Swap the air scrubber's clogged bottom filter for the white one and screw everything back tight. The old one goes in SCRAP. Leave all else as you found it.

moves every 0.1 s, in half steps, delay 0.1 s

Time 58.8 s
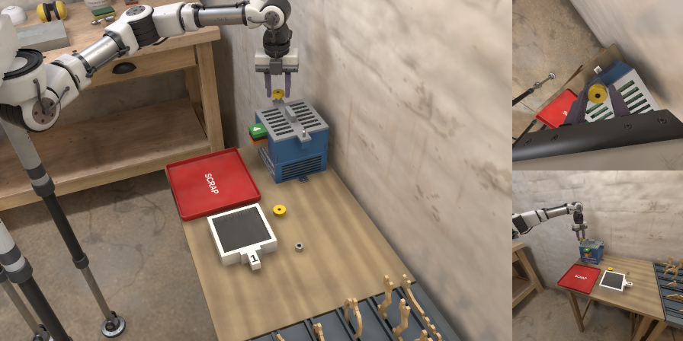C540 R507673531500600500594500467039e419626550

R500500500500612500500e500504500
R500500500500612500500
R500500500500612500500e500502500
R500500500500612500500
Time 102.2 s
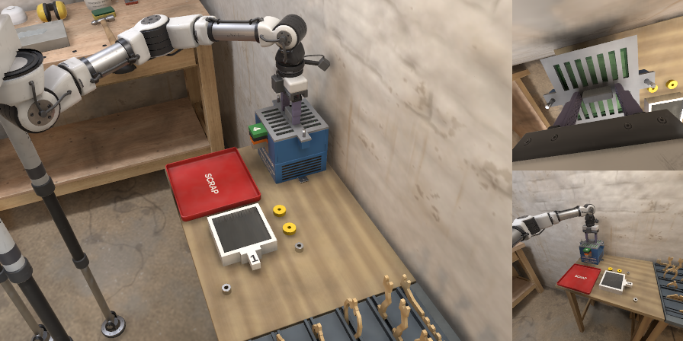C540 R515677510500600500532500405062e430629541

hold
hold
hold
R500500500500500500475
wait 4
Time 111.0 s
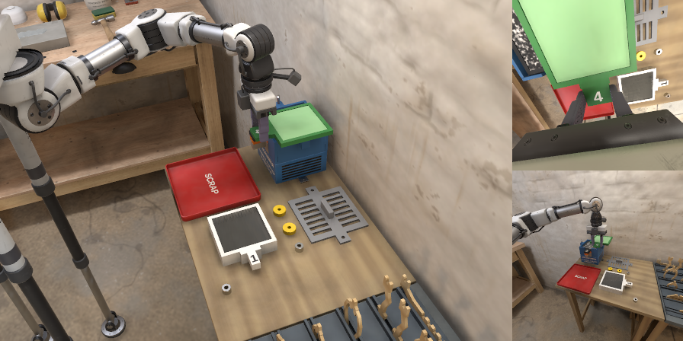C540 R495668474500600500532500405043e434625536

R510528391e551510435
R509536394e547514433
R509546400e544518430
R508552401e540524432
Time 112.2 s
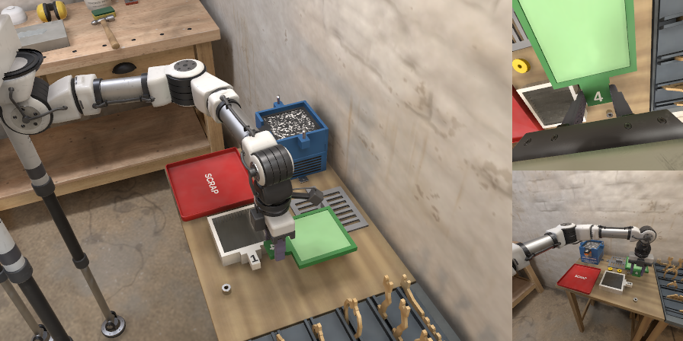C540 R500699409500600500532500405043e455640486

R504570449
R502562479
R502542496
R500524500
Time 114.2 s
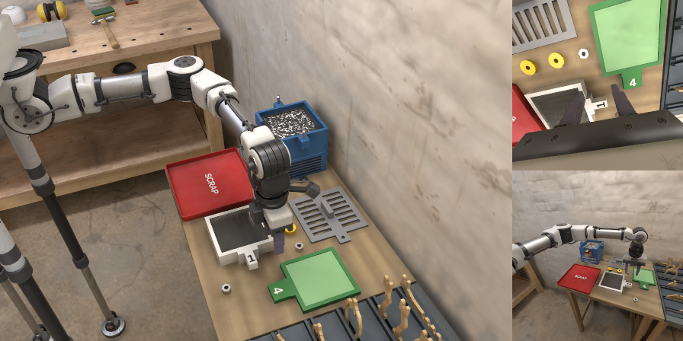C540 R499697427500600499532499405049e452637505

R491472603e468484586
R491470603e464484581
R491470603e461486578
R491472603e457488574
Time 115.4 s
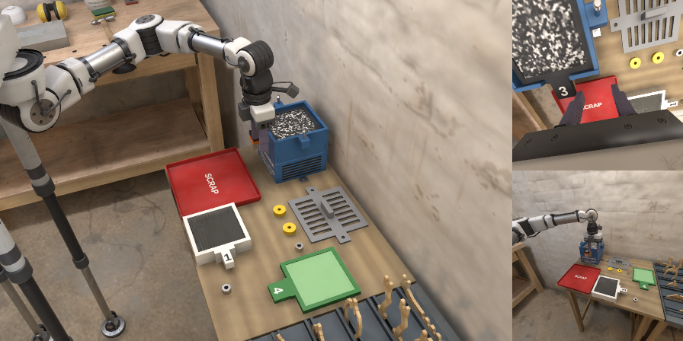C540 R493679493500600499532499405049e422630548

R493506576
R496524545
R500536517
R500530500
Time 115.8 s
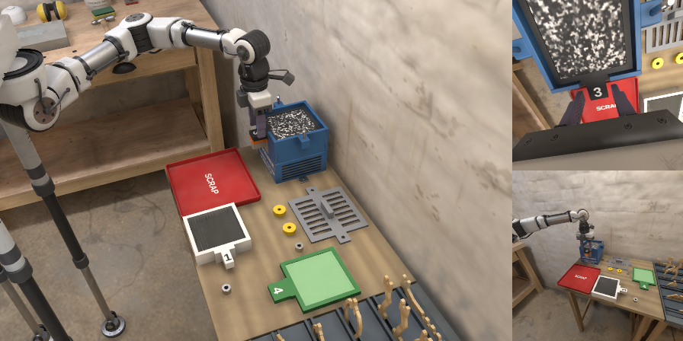C540 R492683503500600499532500405049e417633553

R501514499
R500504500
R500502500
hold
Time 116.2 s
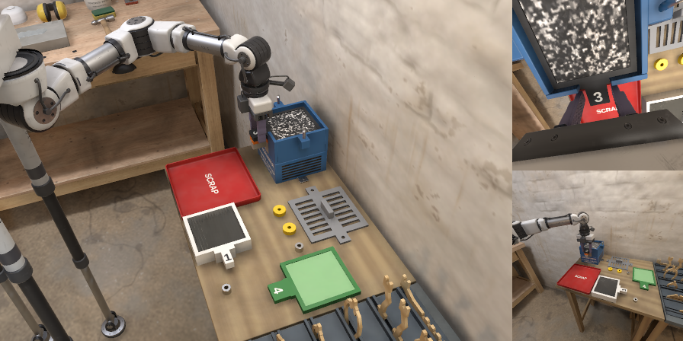C540 R492685503500600500532500405049e417634553

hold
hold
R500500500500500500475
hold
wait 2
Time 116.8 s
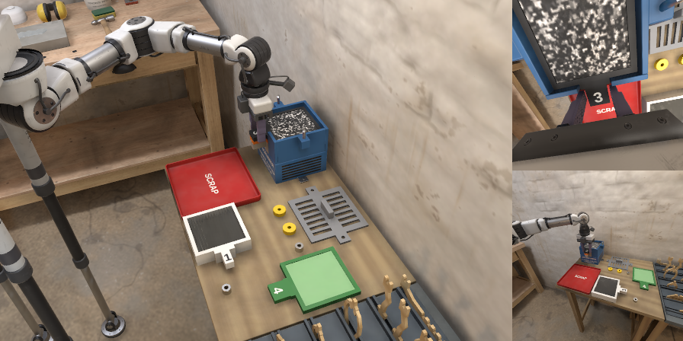C540 R492685503500600500532500405036e417634553

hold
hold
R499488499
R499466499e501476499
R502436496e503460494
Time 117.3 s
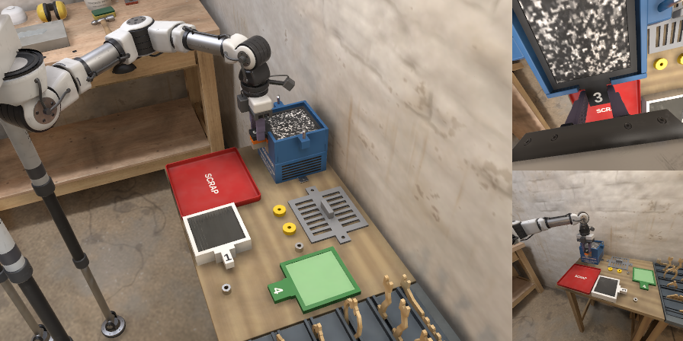C540 R492683503499600500532500405035e417632553

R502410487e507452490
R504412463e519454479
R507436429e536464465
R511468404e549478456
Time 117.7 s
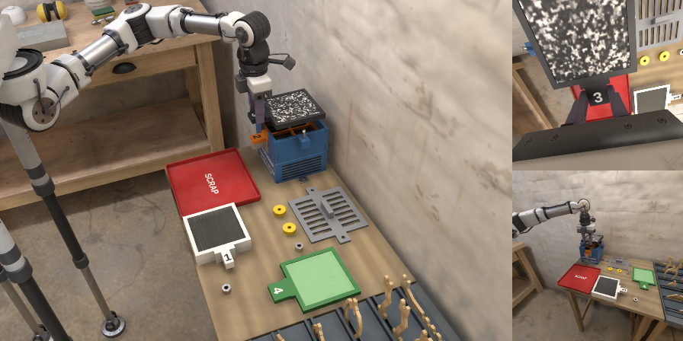C540 R493665492499600500532500405035e421623548

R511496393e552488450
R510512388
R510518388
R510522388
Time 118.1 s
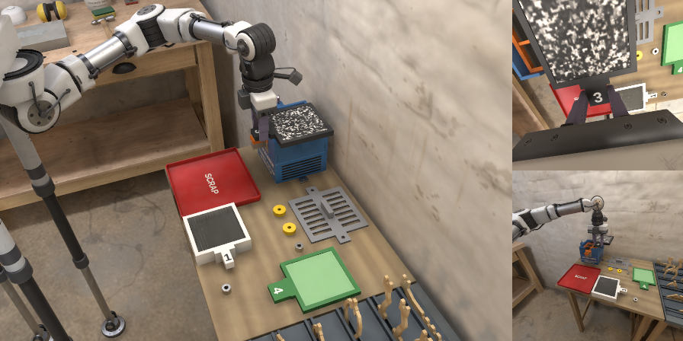C540 R495667472499600500532500405035e433622536

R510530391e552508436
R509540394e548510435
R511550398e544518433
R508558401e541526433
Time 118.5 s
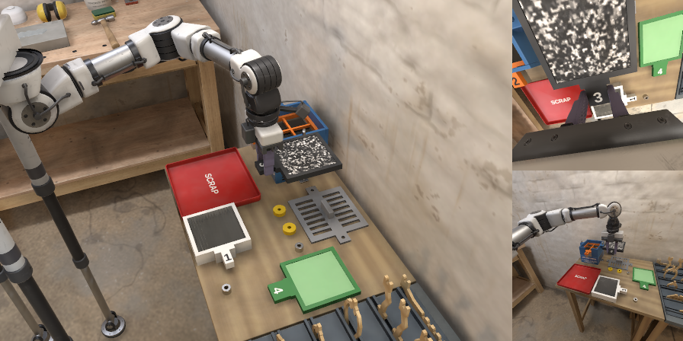C540 R497676449499600500532500405035e443625522

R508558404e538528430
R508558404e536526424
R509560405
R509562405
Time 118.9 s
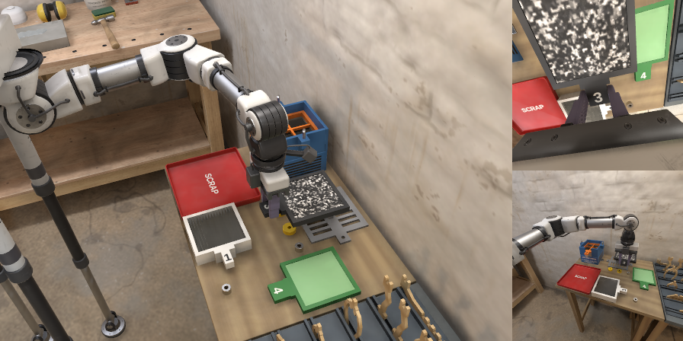C540 R499688429499600500532500405035e451631506

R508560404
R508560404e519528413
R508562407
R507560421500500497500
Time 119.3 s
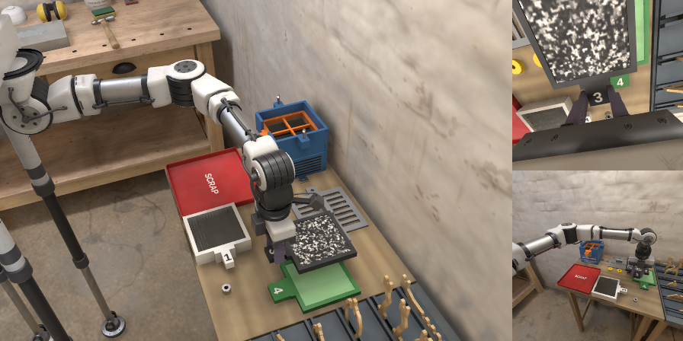C540 R501703406499600500532500405035e455639487

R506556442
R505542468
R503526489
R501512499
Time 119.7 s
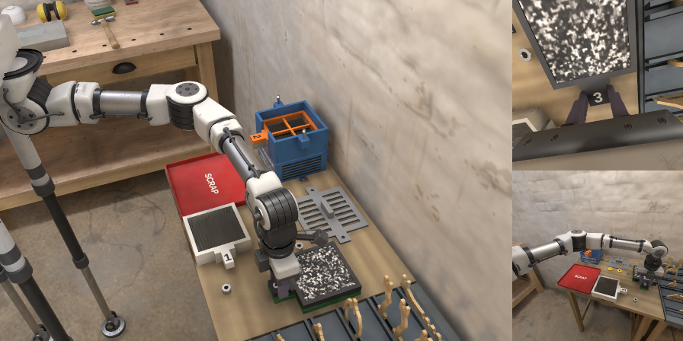C540 R501711400500600500532500405035e455644478

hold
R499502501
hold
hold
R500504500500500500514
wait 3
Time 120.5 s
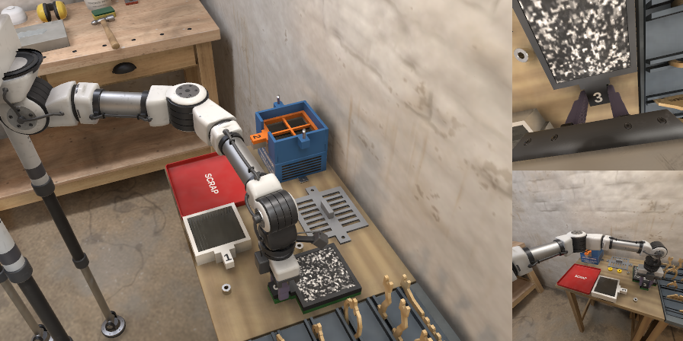C540 R501711400500600500532500405035e455645478

hold
hold
R501486501
R501466501e501474501
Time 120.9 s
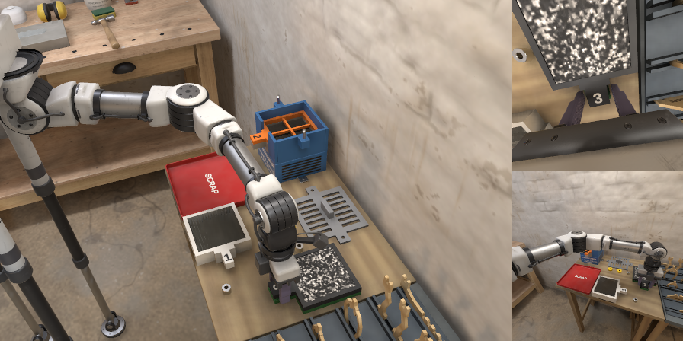C540 R501711400500600500532500405049e455644478

R500452520
R495452552
R492462585500500500492
R491468603e486480602
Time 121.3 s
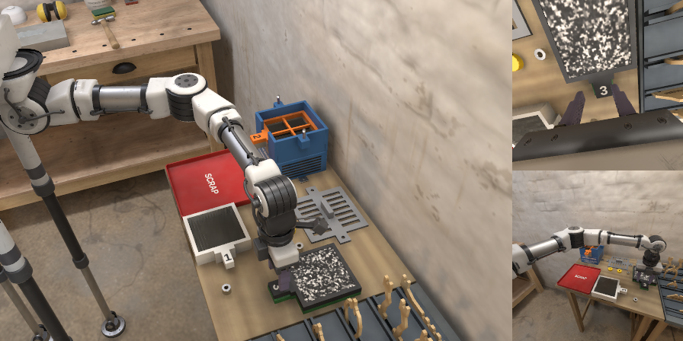C540 R501703408500600500532500405049e455639489

R490472609e481478601
R490472612e474480600
R490472612e468484597
R490474614e464486593
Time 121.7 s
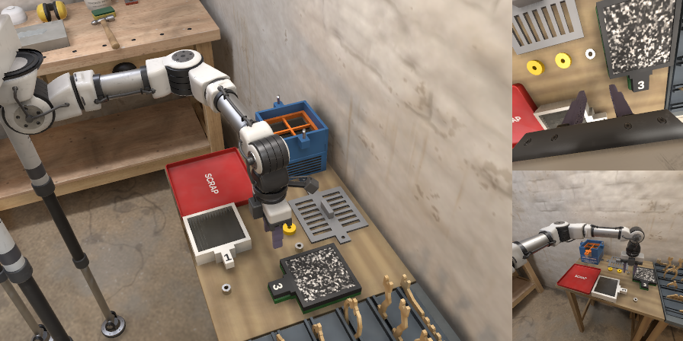C540 R498696434501600499532499405041e450635511

R489474613e460486588
R490474612e456484581
R490474612
R490474612
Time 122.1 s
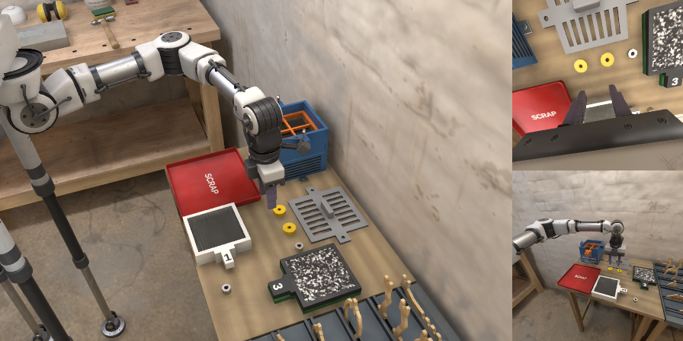C540 R497691455500600500532499405041e440632529

R490474612e446488571
R490474612e443484565
R490476612e439486561
R490478612e442492555
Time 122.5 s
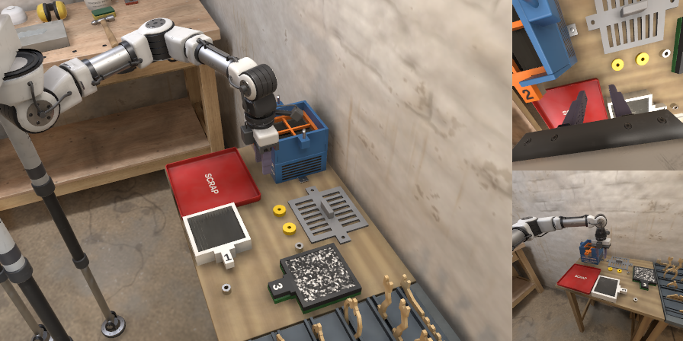C540 R495685479500600499532499405041e427629543

R490484609e444494548
R491494600
R493512573
R498530535
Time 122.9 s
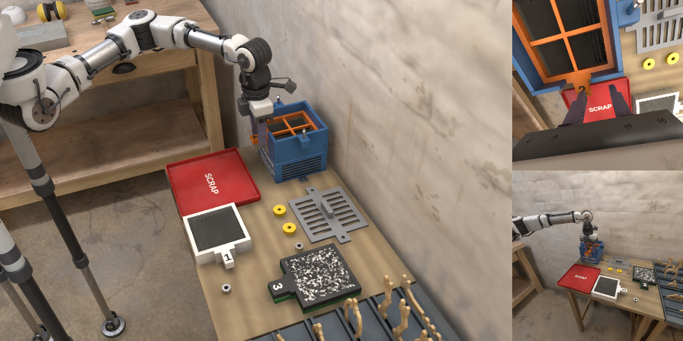C540 R493683501500600500532500405041e417630552

R500534508
R500522500
R500510500
hold
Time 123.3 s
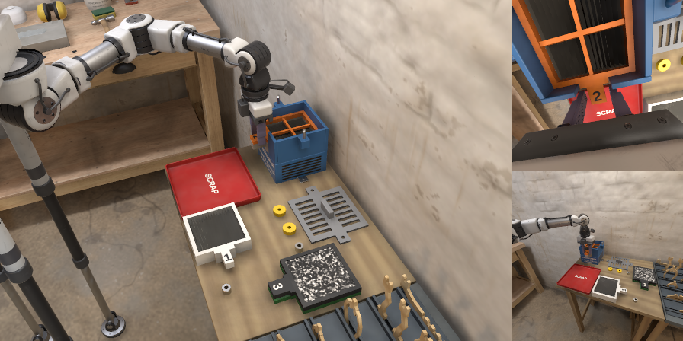C540 R492689503500600500532500405041e416633553

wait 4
R500500500500500500475
hold
hold
hold
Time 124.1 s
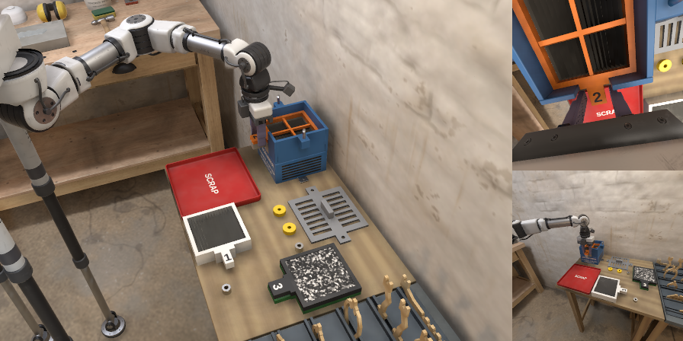C540 R493689503500600500532500405039e416633553

hold
hold
hold
hold
R500488500
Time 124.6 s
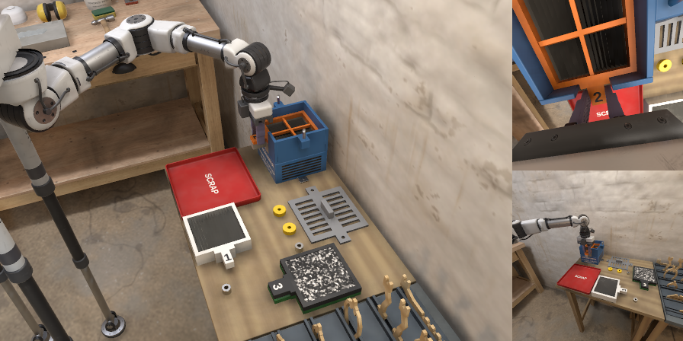C540 R492689503500600500532500405027e416633553

R500464500e497476500
R501434499e500462497
R500408497e502452493
R501402477e512450483
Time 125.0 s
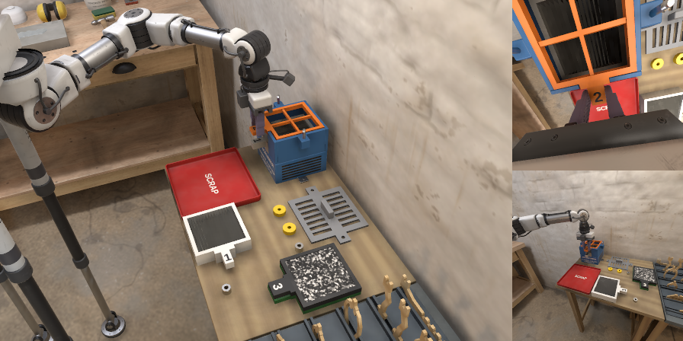C540 R493676503500600500532500405027e417626552

R505414448e526454472
R507446418e540468461
R511482398e551484454
R510510388e556498449
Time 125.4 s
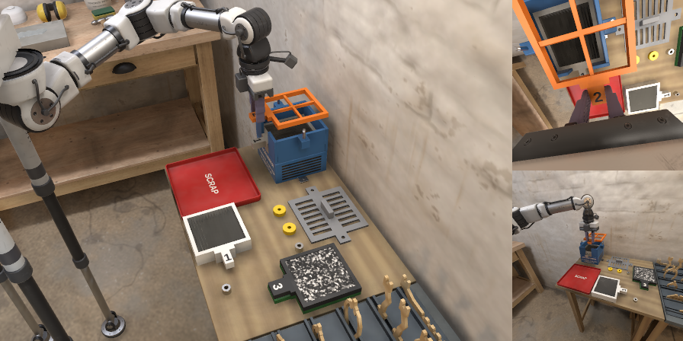C540 R494664487500600500532500405027e424619544

R510522386e556502443
R511526387
R510530388
R510538391e552514433
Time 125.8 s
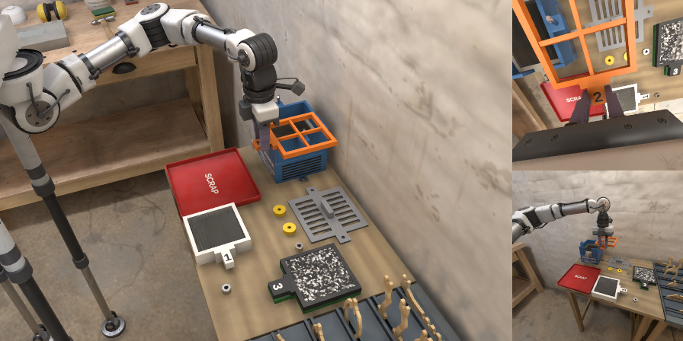C540 R496669463500600500532500405027e437621531

R509546394e548516432
R509550397e547522427
R509554397e543526426
R509558400e538528424
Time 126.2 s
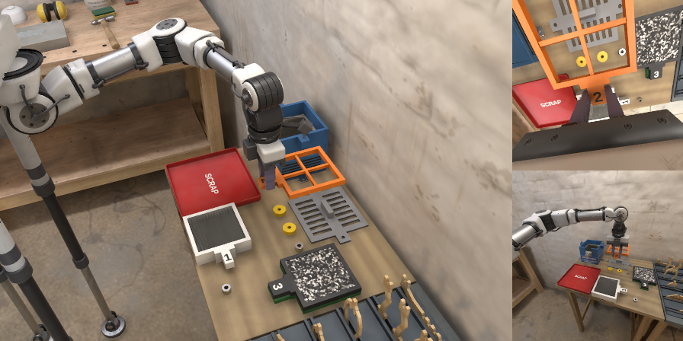C540 R498680441499600500532500405027e447625516

R509558400e536530422
R509558400e532530414
R509556400e527530413
R508558401e522532410
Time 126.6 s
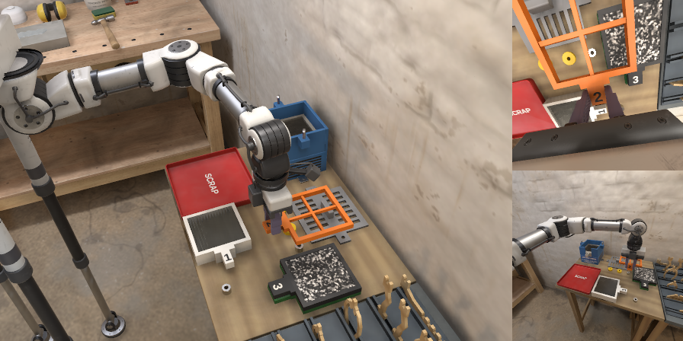C540 R500692420499600500532500405027e453631498

R508560401e516534407
R508558415e510534415
R506552439e506528436
R504542466
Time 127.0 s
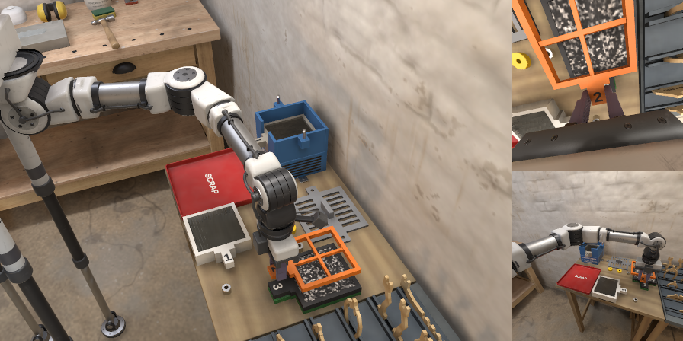C540 R501705402500600500532500405027e456638480

R502528487
R500514500
hold
R500504500
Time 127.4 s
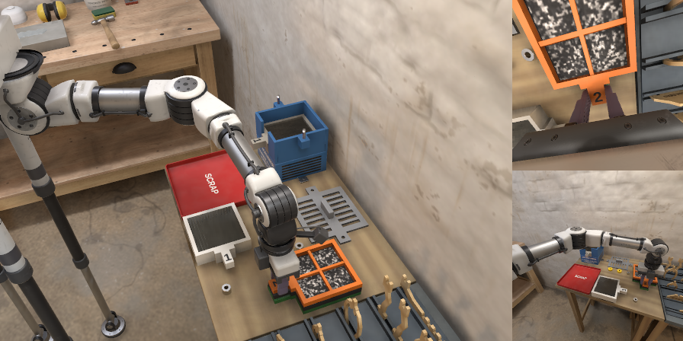C540 R501708400500600500532500405027e456640478

hold
hold
R500500500
hold
hold
hold
R500500500500500500514
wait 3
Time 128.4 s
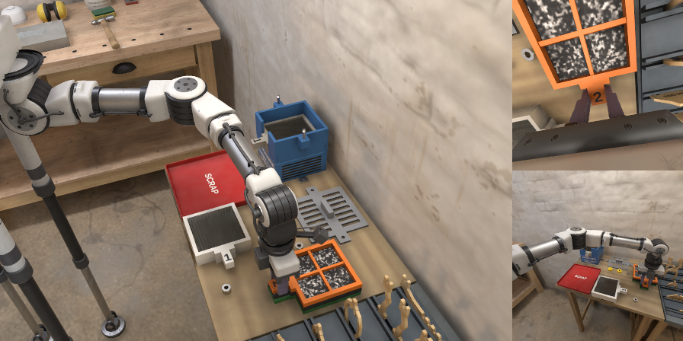C540 R501708400500600500532500405039e456640478

hold
hold
R500494500
R501478501
R498464513
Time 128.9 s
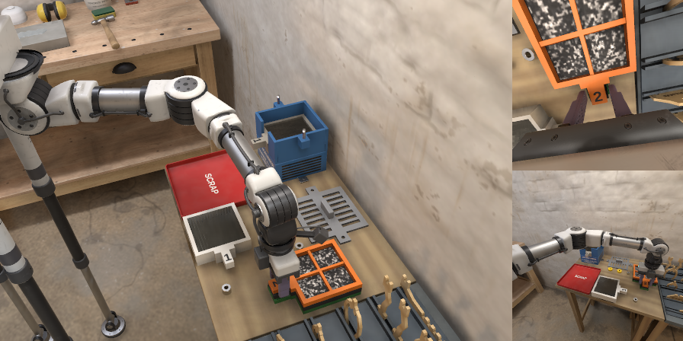C540 R501706400500600500532500405041e456639479

R495462541
R496468571500500500492e496476571
R494474592e491478586
R491480603e484480596
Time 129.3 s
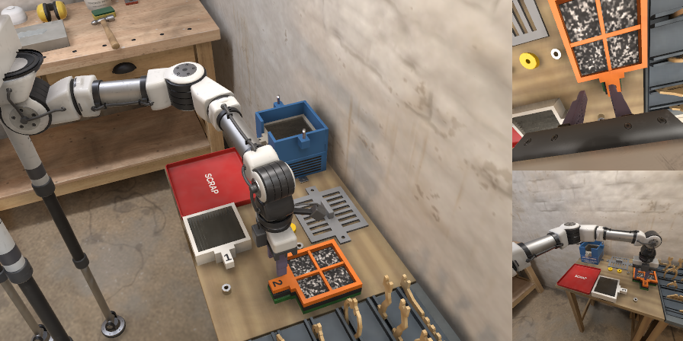C540 R500699416500600500532499405041e455635492

R491482606
R492480607
R489482607
R490484609e463488588
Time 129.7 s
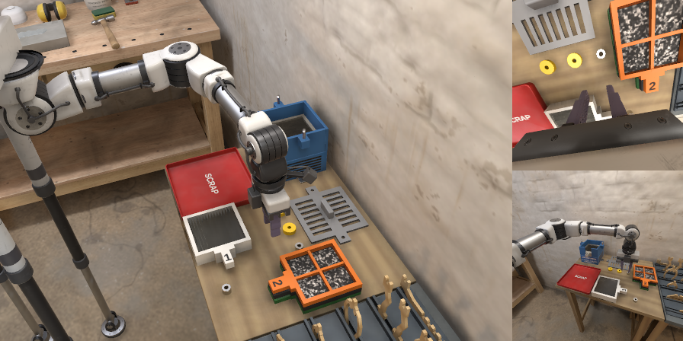C540 R498695436500600500532499405033e449633513

R492484607e460480580
R491482606
R491482606
R492482607
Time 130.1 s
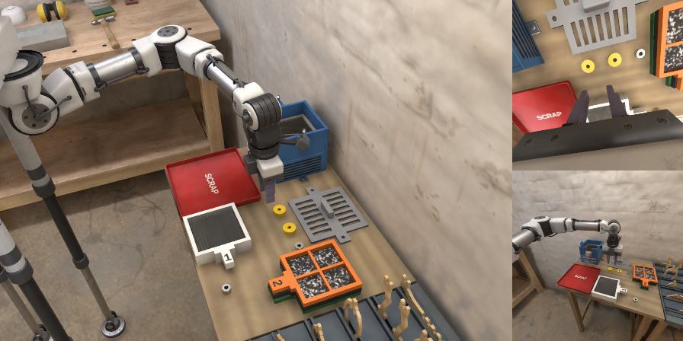C540 R496692459500600500532499405033e439630530

R492484607e448488567
R491482606e445484561
R491480606e444488557
R489480604e442490552
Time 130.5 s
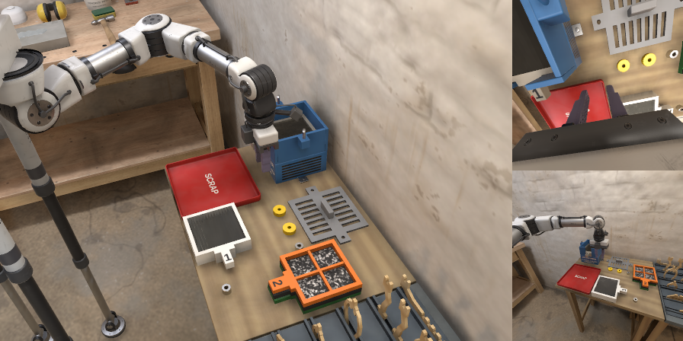C540 R494688482500600500532500405033e427628543

R492478604
R492488593
R494514569
R496538542
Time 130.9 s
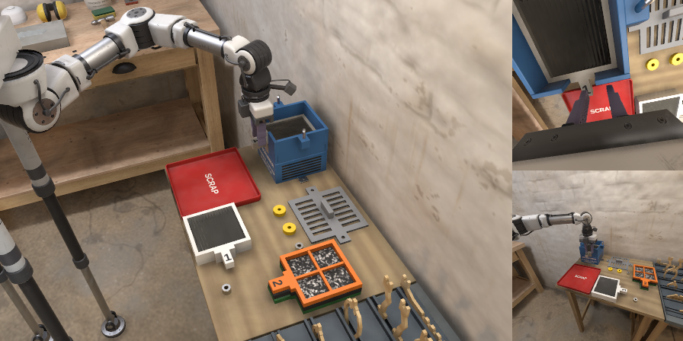C540 R493687502500600500532500405033e417628552

R498546518e491518508
R500540503e500514503
R501526499
R500512497
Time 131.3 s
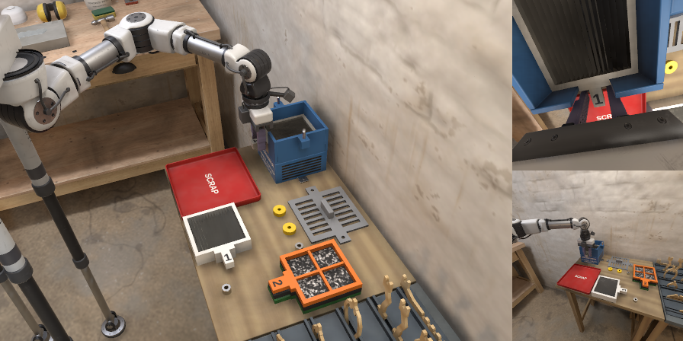C540 R493694503500600500532500405033e417632553

R500504500
R500502500
hold
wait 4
R500496500
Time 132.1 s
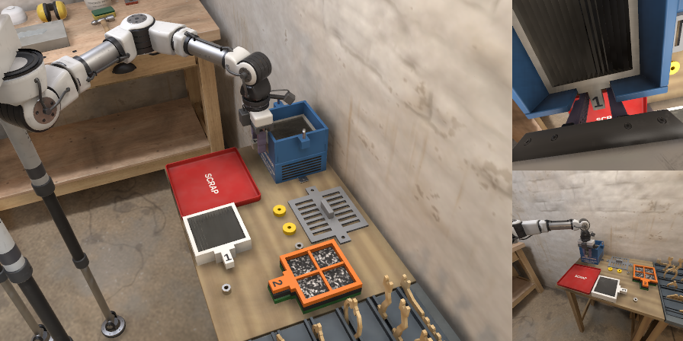C540 R493695503500600500532500405033e417632553

hold
hold
hold
R501498501
R501498501500500500476
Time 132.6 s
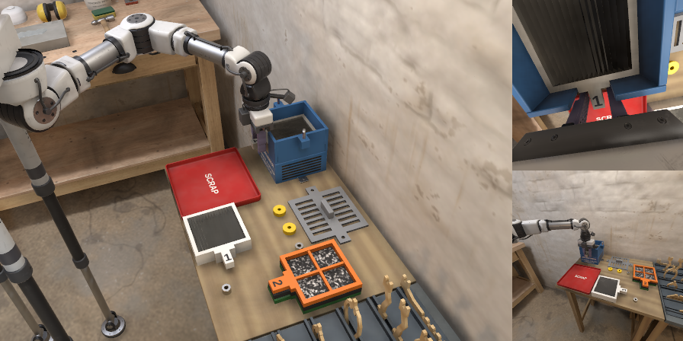C540 R493694503500600500532500405033e417632553

hold
R501500501
hold
R500500500
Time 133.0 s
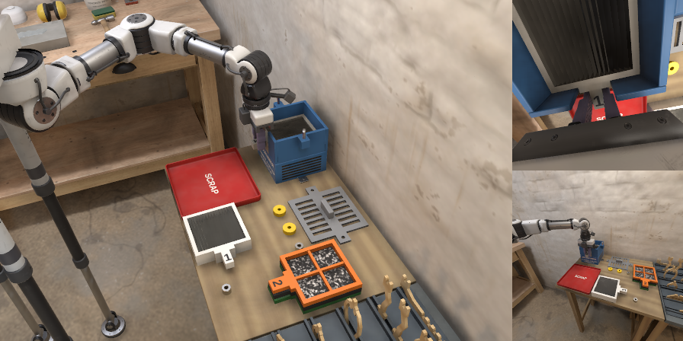C540 R493694503500600500532500405019e417632553

hold
R500496500
R500478500
R500452500
R500420500e494454497
R499396501
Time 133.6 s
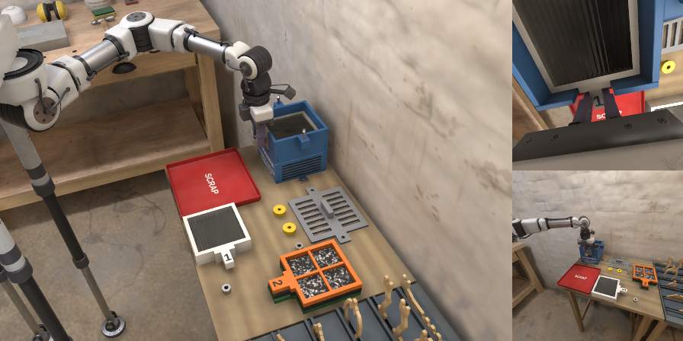C540 R493685503500600500532500405019e416627552

R493386498
R480392491
R452426479e473456506
R424462470e457468519
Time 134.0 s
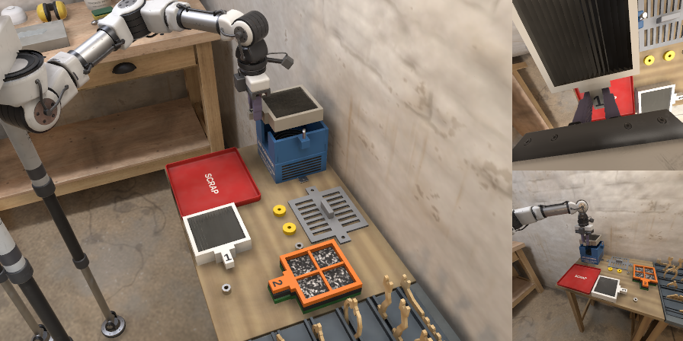C540 R490665502500600500532500405019e413617552

R407500464e451490527
R402524461e453506529
R402544461e458516526
R406554463e461516523
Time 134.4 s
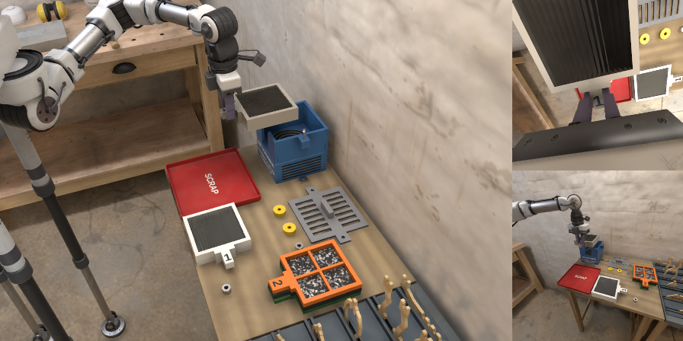C540 R468667493500600500532500405019e404617557

R416570464
R426582469
R437592475
R445598478e491538511
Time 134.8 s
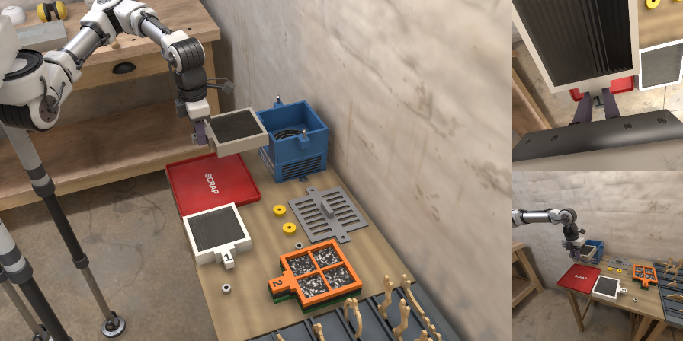C540 R452684487500600500532500405019e399623561

R452602479
R458598482
R473586489
R490568496
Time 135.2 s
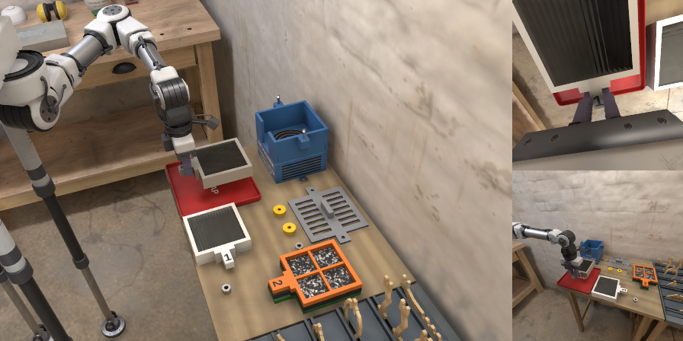C540 R443703484499600500532500405019e399633562

R499544499
R500524500
hold
hold
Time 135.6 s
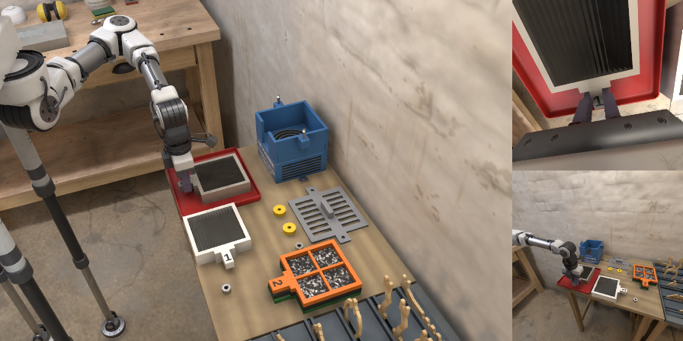C540 R443711483500600500532500405019e400636562

hold
R499504501500498500510
R499502501500498500514
R499502501500500500500
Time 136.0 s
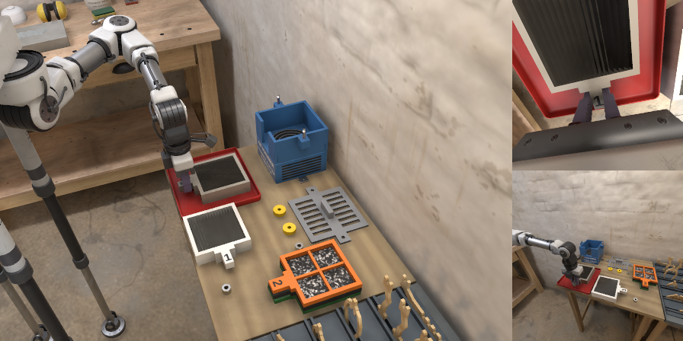C540 R443711483500600500533500405019e400637562

hold
hold
hold
hold
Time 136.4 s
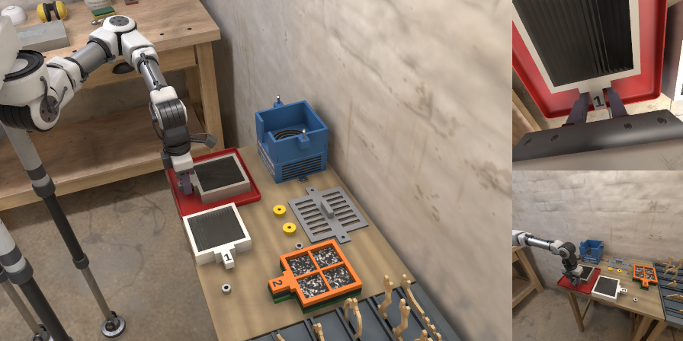C540 R443711484500600500532500405033e400637562

R500496500
R500480500e500482500
R501458499e500470497
R504434493e504462496
R509420480500504500500e516462490
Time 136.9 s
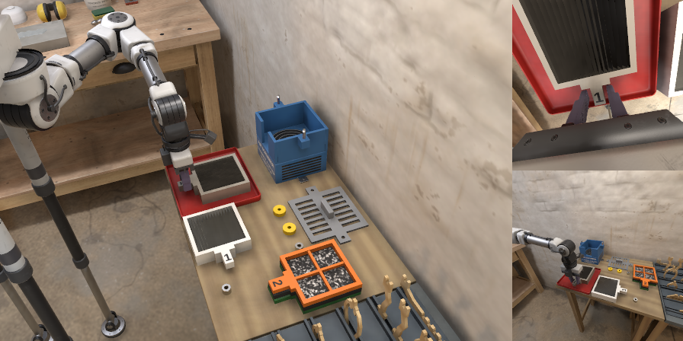C540 R443703483500600500532500405033e400632562

R524434452500524500500e552468473
R536462427500548500503e586486451
R544486410500564500500e602500439
R546502406500572500500e603512429
